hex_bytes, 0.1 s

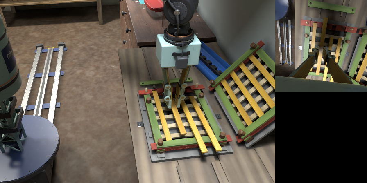R 122 639 741, 1 100 -3, 99 0 14, 17. Camera 706, 0 63 78, 100 1 0

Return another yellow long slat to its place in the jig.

7E980A82F7E683E801FFF
